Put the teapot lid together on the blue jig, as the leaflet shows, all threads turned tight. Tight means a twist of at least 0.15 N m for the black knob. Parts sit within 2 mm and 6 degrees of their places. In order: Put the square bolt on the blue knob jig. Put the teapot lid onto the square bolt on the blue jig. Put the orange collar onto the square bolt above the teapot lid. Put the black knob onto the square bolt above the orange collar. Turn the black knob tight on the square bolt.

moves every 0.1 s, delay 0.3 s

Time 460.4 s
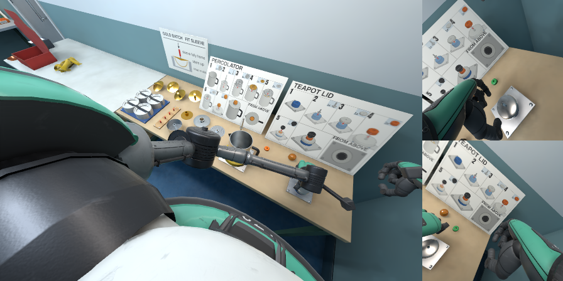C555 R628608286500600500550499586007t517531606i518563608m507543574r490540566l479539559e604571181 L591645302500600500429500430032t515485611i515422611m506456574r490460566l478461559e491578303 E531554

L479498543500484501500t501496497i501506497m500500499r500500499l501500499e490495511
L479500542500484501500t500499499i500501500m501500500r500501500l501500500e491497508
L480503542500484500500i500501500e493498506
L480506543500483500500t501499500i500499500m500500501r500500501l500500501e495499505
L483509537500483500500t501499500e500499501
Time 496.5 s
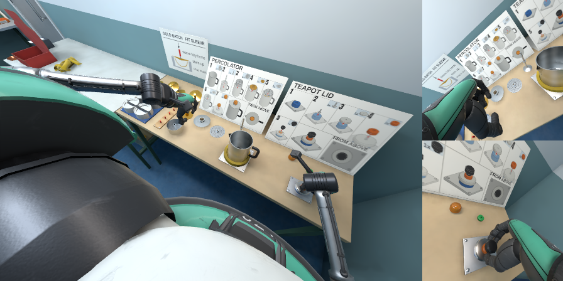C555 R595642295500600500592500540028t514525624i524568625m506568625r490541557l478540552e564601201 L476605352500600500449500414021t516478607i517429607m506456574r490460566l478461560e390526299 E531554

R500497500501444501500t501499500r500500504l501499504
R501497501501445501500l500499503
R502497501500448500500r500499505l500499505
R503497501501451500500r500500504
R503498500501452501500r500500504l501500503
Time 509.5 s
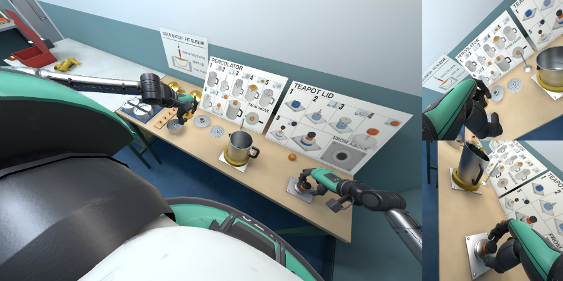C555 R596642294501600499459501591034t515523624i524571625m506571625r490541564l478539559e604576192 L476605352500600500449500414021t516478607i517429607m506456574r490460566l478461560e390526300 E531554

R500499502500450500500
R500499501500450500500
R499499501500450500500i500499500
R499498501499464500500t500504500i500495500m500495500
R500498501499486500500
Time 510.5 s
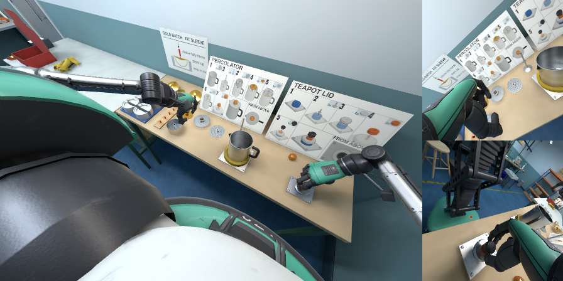C555 R596641295500600500400500495026t514525624i524566626m506566625r490540566l479539560e604576222 L476605352500600500449500414021t516478607i517429607m506456574r490460566l478461560e390526299 E531554

R501501499500555501500i499495499m500496499r500500497l501500497
R501501499501555501500t502510498i499494498m500495498r500500497
R500501499501554500500m500494498r500500497l501501497
R498501500500552500500r500500497e480513466
R498501500500551500500i499494499r500500497l500500498e465527474
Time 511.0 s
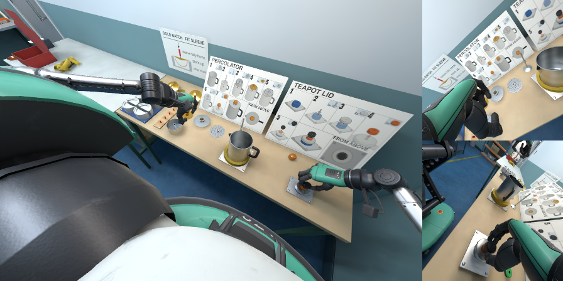C555 R596642295500600499426501568024t514527624i524566625m506566625r490540563l479539557e604577203 L476605352500600500449500414021t516478607i517429607m506456574r490460566l478461560e390526300 E531554

R499502499500552500500m500495499r500501497l500500498
R499502499500554500500e448536494
R499503500500555500500
R499503500499556499500r499501498l500501498
R499503500499556499500
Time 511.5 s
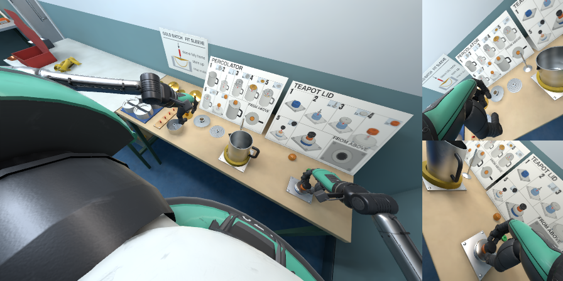C555 R595642295499600500525500597024t514527624i524565625m506566625r491541558l479540553e587589187 L476605353500600500449500414021t516478607i517429607m506456574r490460566l478461560e390526300 E531554

R498503500499556500500e454519539
R498503500498547500500t501506499i500497499m500497499e481508536
R498503500498524499500t500501500i500499500m500499500r500500501l500500501
R499503500499504499500t500499500i500501500m500501500
R499503499499496500500t501498500i500502500m500502500
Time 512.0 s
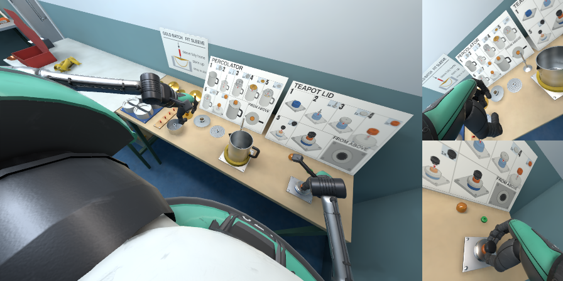C555 R596642295499600501595500532024t514527624i524565625m506566625r490541556l479541551e562602201 L476605352500600500449500414021t516478607i517429607m506456574r490460566l478461560e390526299 E531554

R499502499499487500500t501498500i500503500m500502500
R500500500500468500500t500497500i500503500m500503500e529490474
R500499500500452500500t500498500
R501498499500445500500t500499500i500502500m500502500l501499500
R501497499500444500500r500500503l501498503
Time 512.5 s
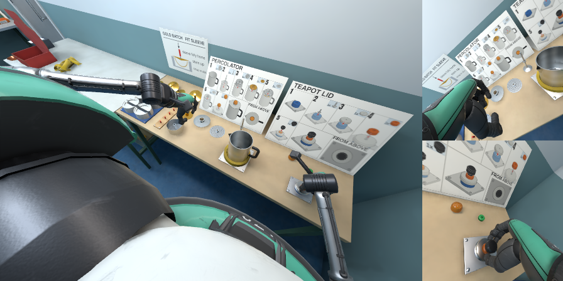C555 R595643295500600500591500542029t514524624i524568625m506568625r490541557l478541552e563602200 L476605352500600500449500414021t516478607i517429607m506456574r490460566l478461560e390526299 E531554

R500497500501444501500m500501500r500499504l500499504
R501498501501446501500t501499500
R503497501501449501500r500499505l500500502
R503497500500451501500r500500504l501500502
R503498500500451501500
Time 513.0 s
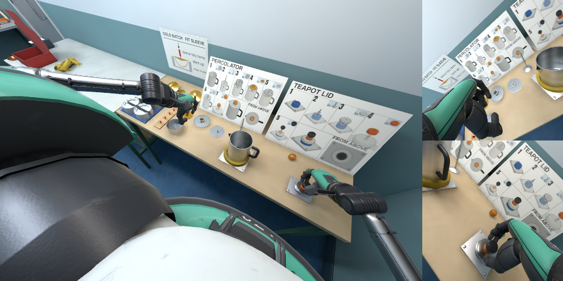C555 R595642294501600499502501600033t514523624i524571625m506571625r490540561l478539556e596582188 L476605353500600500449500414021t516478607i517429607m506456574r490460566l478461560e390526300 E531554

R501498501501450501500r500500502l500500502
R500498502501448501500l500500502
R499499502500445501500r500500501
R499499502500444501500
R499499502500445500500t500501500i500498500m500498500
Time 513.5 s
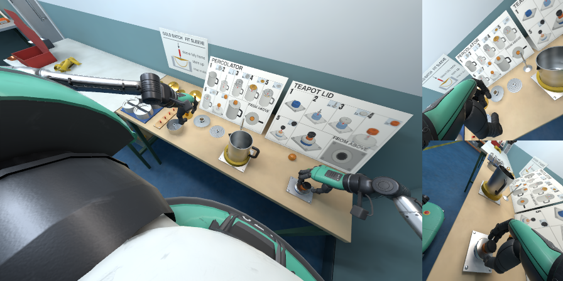C555 R596642294501600500427501569034t515522624i524571625m506571625r490540565l478539558e605576198 L476605352500600500449500414021t516478607i517429607m506456574r490460566l478461560e390526300 E531554

R499498501500464500500t500504500i500495500m500495500
R499498500499488500500
R500499499499501500500t500504500i499496500m500495500
R500499500499505500500t500501500i499499500
R500500500500522500500t500503499i499498499m500499499
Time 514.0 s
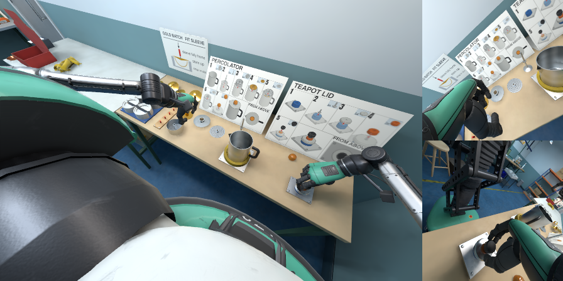C555 R596642294500600501400500493029t515524624i524568625m506568625r490540566l478539559e604576221 L476605352500600500449500414021t516478607i517429607m506456574r490460566l478461560e390526299 E531554

R500501500500542500500t501508499i500496499m500498499r500500498l501500498
R501501498500553501500t502511497i500494498m500496498r500500497e505500449
R501500498501556501500t502510498r500500497l501500497
R500501498501555500500t502510498i499493499m499495499r500500497
R498501499500553500500r500500497l500500498e489505460
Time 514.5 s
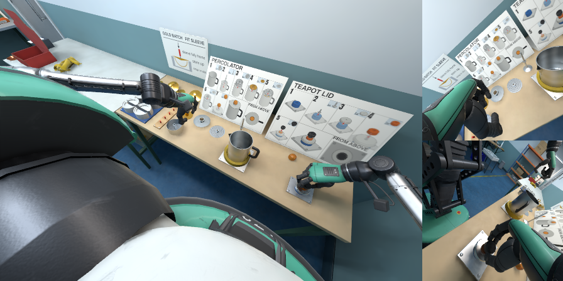C555 R596642295501600499407501536025t514526624i524566625m507565625r490540565l479539558e605577213 L476605352500600500449500414021t516478607i517429607m506456574r490460566l478461560e390526299 E531554

R498501500501552501500r500500497l500500498e472523467
R499502499501551501500t503510498m500495498r500500497l500500498e462530475
R499502499500552500500
R499502499499554499500r500501497l500501498
R499503500499556499500
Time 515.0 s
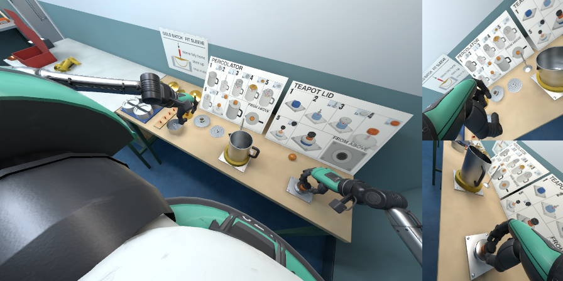C555 R595642295499600500480500598023t513527624i524565626m506565625r490540560l479540555e600579190 L476605352500600500449500414021t516478607i517429607m506456574r490460566l478461560e390526299 E531554

R499503500499557500500
R498503500499556500500t504511498m500496499r500501499l500501498
R497503500499556499500e457518539
R497503500499543499500t502505499i499497499m500498499l500500499e484507532
Rt500499500i500499500m500499500r500499501l500499501
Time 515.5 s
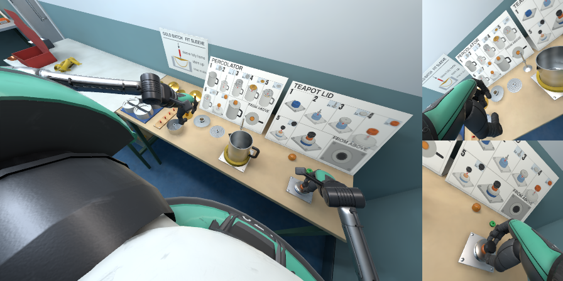C555 R596642295499600501573501568023t514527624i524565626m506565625r490541557l478541552e573598191 L476605353500600500449500414021t516478607i517429607m506456574r490460566l478461560e390526300 E531554

R499503500499502500500t500498500i500501500m500500499
Rt501498500m500501500
Rt500498500i500502500m500502500
Rt500497500i500503500m500503500
Rt500498500i500503500m500503500
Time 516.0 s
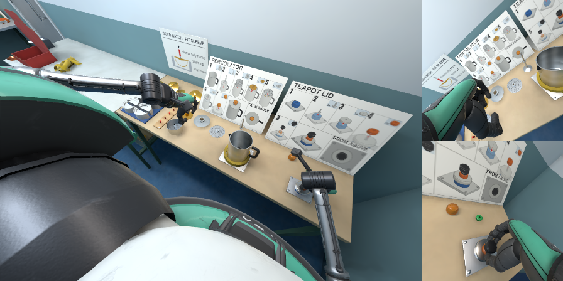C555 R595643295500600501596500528026t513525624i524567626m506566625r491540558l478540552e562602202 L476605352500600500449500414021t516478607i517429607m506456574r490460566l478461560e390526300 E531554

Rm500503500
R501499500500489500500m500501500
R501499500500470500500i500502500r500500502l501500502
R501498499500456500500t501500500l500500503e540484467
R501498499500451500500m500501500r499501504l500499503
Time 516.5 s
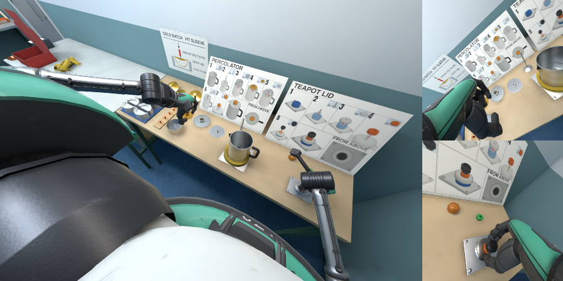C555 R595643295500600500595500530033t514523624i524570626m506570625r491540558l478540552e562602202 L476605352500600500449500414021t516478607i517429607m506456574r490460566l478461560e390526299 E531554

R501498499501451500500r500500504l501498503
R501497500501451501500r500499503l501498503
R501497500501450501500i499499499r500499503
R501498500501451501500l500500502
R502498500501452501500r500500502
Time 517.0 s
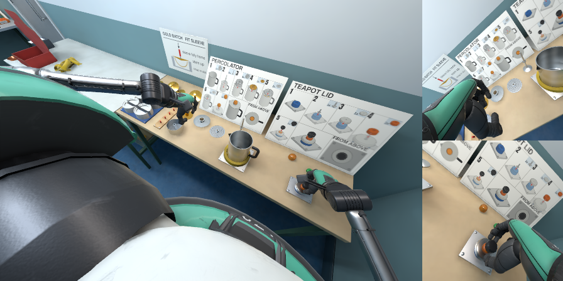C555 R595642295501600499542500591034t514523624i524572626m506571625r490540562l479539556e582593189 L476605353500600500449500414021t516478607i517429607m506456574r490460566l478461560e390526300 E531554

R503498501501453501500l500501501
R503498501501453501500r500501501l500501501
R501498501501452501500
R499498502501451501500
R499499502500450501500
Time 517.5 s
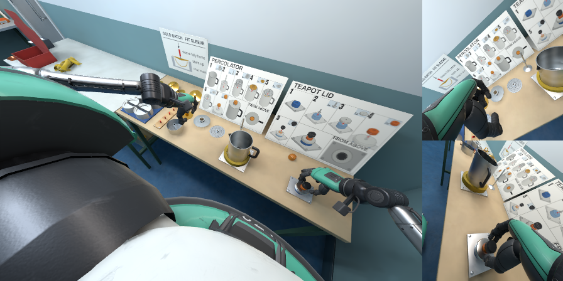C555 R596642294501600499455501589034t514523624i523571625m506571625r490540565l479539559e604576192 L476605352500600500449500414021t516478607i517429607m506456574r490460566l478461560e390526300 E531554

R499499501500450500500
R499499501500450500500
R500499501499461500500t501504500i500496500m500496500
R500498501499482500500
Rt500504500m500496500
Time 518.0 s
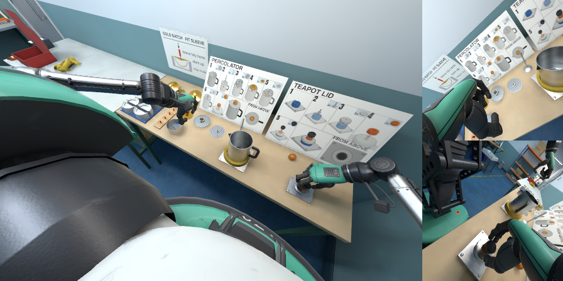C555 R596642294500600501400500509034t514523624i523571625m506571625r490540566l478539559e604576217 L476605352500600500449500414021t516478607i517429607m506456574r490460566l478461560e390526299 E531554

R500499499500501500500t500503500i500496500m500496500
Rt500498500i500501500m500496500
Rm500496500
Rt501507499i500497500m500499500
Rt501514497i500493499m500496498r500500497l501500497
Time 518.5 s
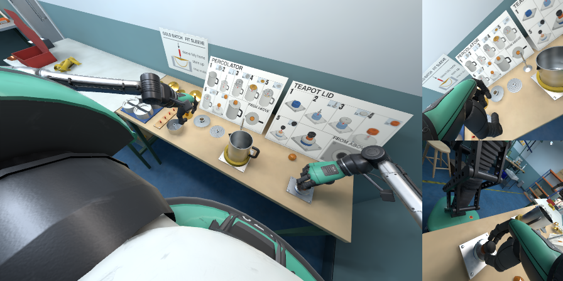C555 R596642295500600500400500494026t515526624i523567625m506566625r490540566l478539559e604576222 L476605352500600500449500414021t516478607i517429607m506456574r490460566l478461560e390526300 E531554

R500500500500501500500t501511498i500495499m500497498
R501501500500513500500t501510498i499495499m500495498r500500497
R501501499500529500500t501512497i499494498m500494498r500500497l501500497
R500501499500537500500t502514496i499493498m500493497
R500501499500539500500t502516496i499492498m499492497r500500497
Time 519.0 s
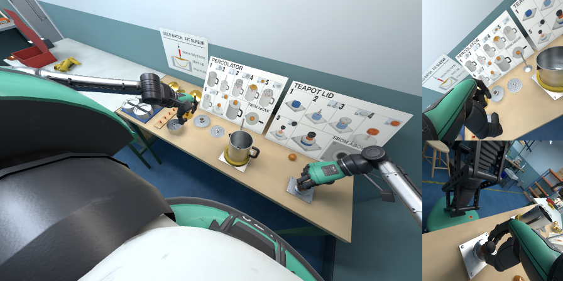C555 R596642295500600500400500497024t515527624i524566625m506565625r490540563l479539557e604576222 L476605352500600500449500414021t516478607i517429607m506456574r490460566l478461560e390526299 E531554

R500502499500540500500t503518495i498491498m499491497r500500497l500500498
R500502499500540501500t504519494i498491497m499490496
R500502499501540501500r500501498l500501498
R500503499501540500500t505519494r499501498
R500503499500540500500
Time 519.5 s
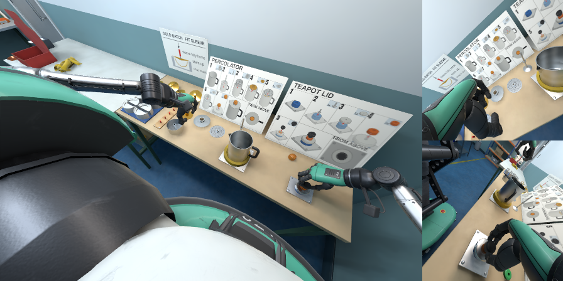C555 R596642295500600499421501562023t513528624i524566625m506565625r491540559l479539553e605577205 L476605353500600500449500414021t516478607i517429607m506456574r490460566l478461560e390526300 E531554

R500503499500539500500
R499502499500539500500t506519495r500501499l500501499
R499503500500540500500e475522488
R500503500500540500500
R500503499500540500500t509519494r500502499l500501500
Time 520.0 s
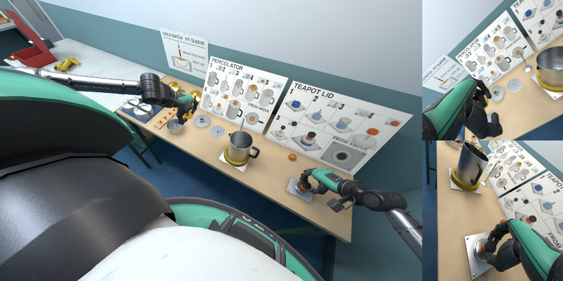C555 R596642294500600500483500599022t512529623i524566625m506565624r490541557l479540552e603576190 L476605353500600500449500414021t516478607i517429607m506456574r490460566l478461560e390526300 E531554

R500503499499541500500
R500503500499540500500t511519494
R499503500499532499500
R499502500499521499500t513519495i498491498
R499502500499516500500
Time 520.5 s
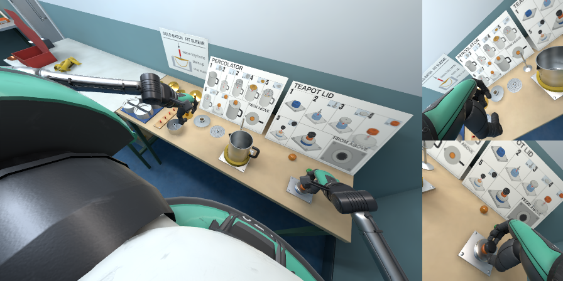C555 R596642295499600500554500584022t510529623i524565624m506565624r490543556l478542551e587590188 L476605352500600500449500414021t516478607i517429607m506456574r490460566l478461560e390526300 E531554

R501500500500495500500t515519495
hold
hold
hold
hold
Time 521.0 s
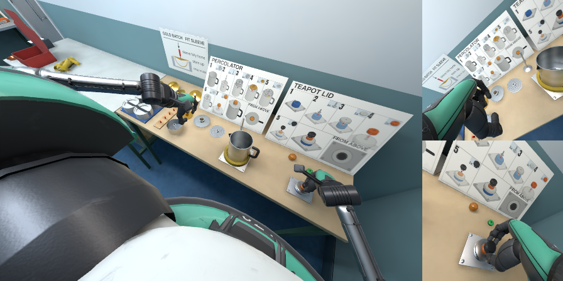C555 R596642294500600500569500573022t511528624i524565625m506564624r490543556l478542551e578596191 L476605352500600500449500414021t516478607i517429607m506456574r490460566l478461560e390526299 E531554

R498502501500509500500
R498503501499517500500t514520493i497490496m500492497
R498504501499520500500
R498504501499519500500
R500500501500499500500
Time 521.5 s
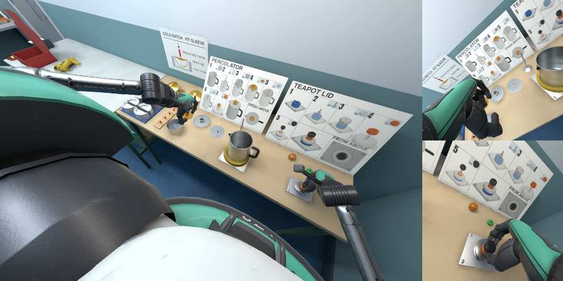C555 R596642295500600501574500568021t511529624i524565625m506564624r490543556l478542551e577596192 L476605353500600500449500414021t516478607i517429607m506456574r490460566l478461560e390526300 E531554

hold
hold
hold
hold
R500500501500500500500
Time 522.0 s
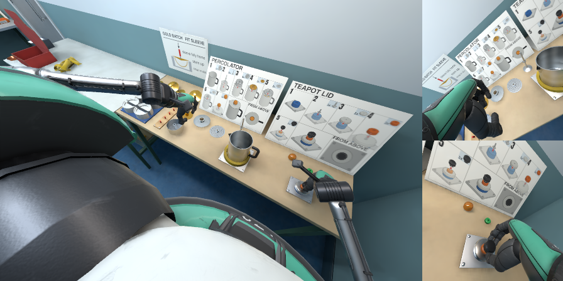C555 R596642295500600500579500561022t513528623i523566624m506564624r490543556l478542551e573598194 L476605353500600500449500414021t516478607i517429607m506456574r490460566l478461560e390526300 E531554

hold
hold
hold
hold
R499500501t507510498i499494499m500497499
Rt499500500i500499500m500500501
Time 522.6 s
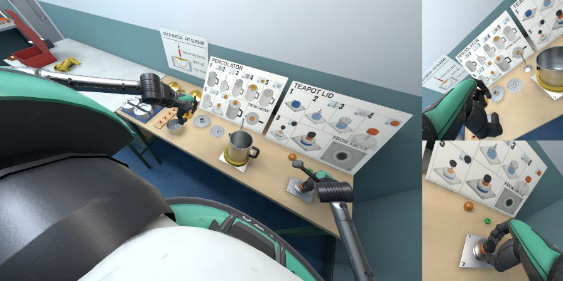C555 R596642294500600500579500561022t513528624i523566624m506563624r490543556l478542551e574598194 L476605353500600500449500414021t516478607i517429607m506456574r490460566l478461560e390526300 E531554

Rt500499500i500501500m500501500
Rt501499500i500502500m500501500
Rt502498500i500502500m500502499
Rt502498500i500503500m500503500
Rt501498500i500501500
Ri500499500
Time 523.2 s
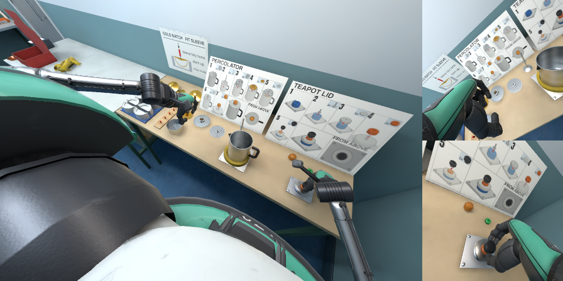C555 R596642294500600500579500561026t511526624i523568625m506565625r490543556l478542551e573598194 L476605352500600500449500414021t516478607i517429607m506456574r490460566l478461560e390526299 E531554

Rt500498500m500502500r500499502l500499501
Rt501499500i500501500m500502500r500498504l501498503
R500497500m500502500r500497505l501498506
R500492500500501500500t501499501m500502501r500499506
R501485500t501499501
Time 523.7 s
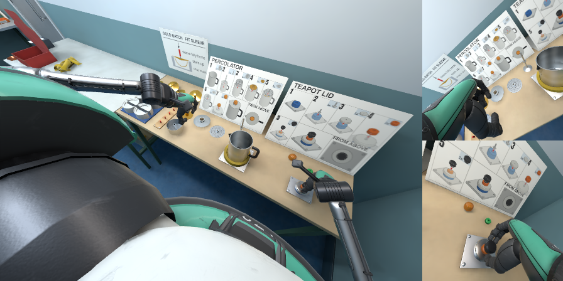C555 R596642295500600500579500561031t513523624i523569625m506569625r490543557l478541552e573598194 L476605352500600500449500414021t516478607i517429607m506456574r490460566l478461560e390526299 E531554

R502476500r500501503l500500502
R507469499t501500500i501501501r500500502l500500502
R514466499
R521465498r500499501
R524465498r500499501l500499501
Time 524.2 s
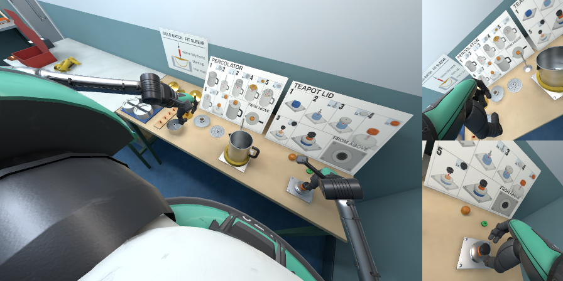C555 R596634294500600500580500560034t515522625i523570625m506571625r490541564l479540558e574598194 L476605352500600500449500414021t516478607i517429607m506456574r490460566l478461560e390526299 E531554

R523467498
R520472498
R516478498
R511484499
R506490499
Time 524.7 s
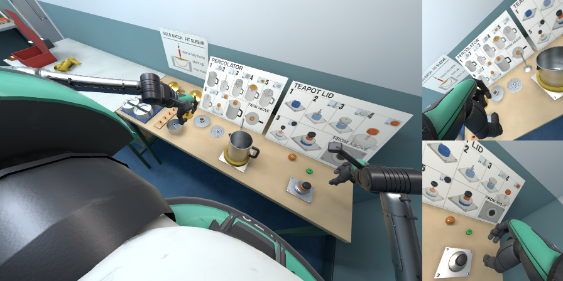C555 R607616293500600500580500560034t515522624i524571626m506571626r490540566l478539560e581595198 L476605352500600500449500414021t516478607i517429607m506456574r490460566l478461560e390526299 E531554

hold
R501499500
hold
hold
hold
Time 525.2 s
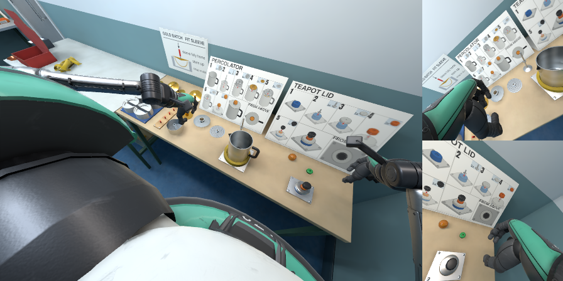C555 R612609293500600500580500560034t515522624i524571626m506571626r490540566l478539560e584594199 L476605352500600500449500414021t516478607i517429607m506456574r490460566l478461560e390526299 E531554

hold
hold
hold
hold
hold
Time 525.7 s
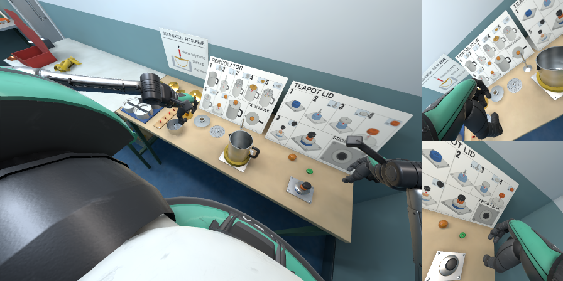C555 R612609293500600500580500560034t515522624i524571626m506571626r490540566l478539560e584594200 L476605352500600500449500414021t516478607i517429607m506456574r490460566l478461560e390526299 E531554

hold
hold
hold
hold
hold
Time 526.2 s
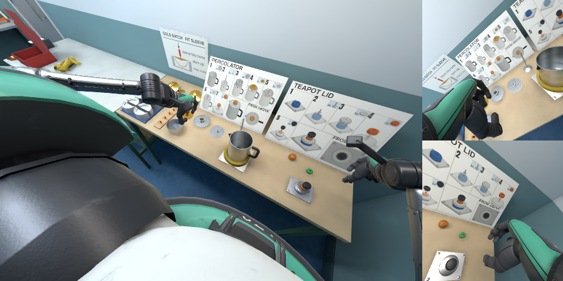C555 R612609293500600500580500560034t515522624i524571626m506571626r490540566l478539560e584594200 L476605352500600500449500414021t516478607i517429607m506456574r490460566l478461560e390526299 E531554

done
